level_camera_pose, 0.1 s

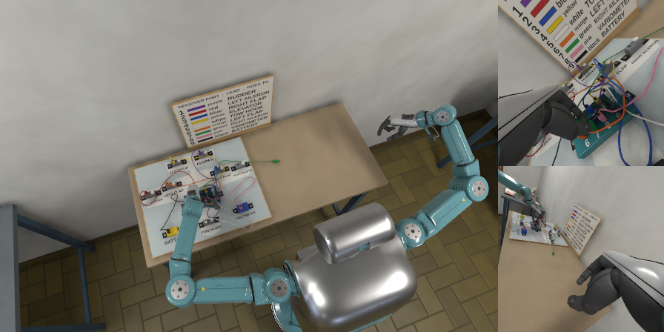R 535 1114 662, -28 95 -14, -85 -18 49, 15, tips 15 26 124, 15 68 126, 7 44 74. L -245 1287 453, 0 100 0, 33 0 -94, 0, tips 15 -39 124, 16 -56 125, 6 -44 71. Base. Camera 1356, -2 90 43, 100 2 0
R634779416472595486415482549015t500500500i500500500m500500500 L439822363500600500533500406000t500500500i500500500m500500500 B500500500

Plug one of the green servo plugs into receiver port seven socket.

Rt500499501 L439822363500600500533500405002t500506500i499495500m500500502
